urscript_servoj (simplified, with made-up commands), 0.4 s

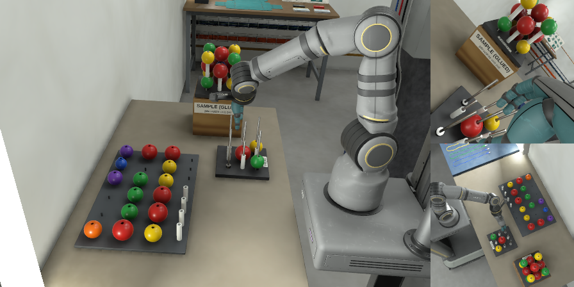R joints -11 3 -30 123 -47 54 101, 364 -212 195, -4 -4 -100, -2 -100 4, 45, tips 12 11 105, 18 69 105, 3 68 105. Torso joints 571. Base. Camera 396 811 747, 3 -85 -53, -100 -6 4
servoj([-0.1919, 0.0447, -0.5157, 2.1522, -0.8281, 0.9391, 1.7588])
rq_move(112)
set_thumb([0.012, 0.011, 0.105])
set_index([0.018, 0.069, 0.105])
set_middle([0.003, 0.068, 0.105])
set_torso([0.571])
set_base([0.000, 0.000, 0.0000])

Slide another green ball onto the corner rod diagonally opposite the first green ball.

servoj([-0.2693, 0.3948, -0.3881, 1.7976, -0.7413, 1.0404, 1.6226])
rq_move(87)
set_thumb([0.012, 0.006, 0.104])
set_index([0.018, 0.072, 0.105])
set_middle([0.004, 0.072, 0.105])
set_base([0.000, 0.000, -0.0001])
